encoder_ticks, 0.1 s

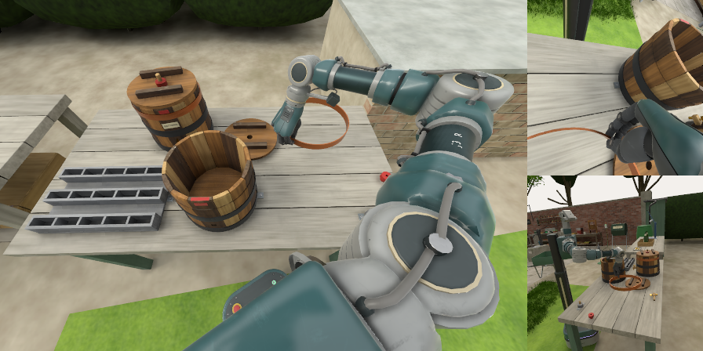R joints 82 74 -91 96 104 -80 -87, 452 -362 138, 10 -32 -94, -26 90 -34, 0, tips 16 42 124, 24 53 125, 6 54 124, -10 41 57, -22 41 52. Torso joints 692. Base. Head -31 58. Camera 112 -42 629, 45 -27 -85, -52 -85 0
2986,2890,1009,3141,3233,1136,1063,0,16,42,124,24,53,125,6,54,124,-10,41,57,-22,41,52,692,0,0,2048,1691,2705

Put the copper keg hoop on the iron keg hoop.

3024,2868,1040,3197,3233,1099,1183,0,26,95,80,17,25,108,4,27,105,-11,42,57,-21,41,51,692,0,0,2048,1691,2705
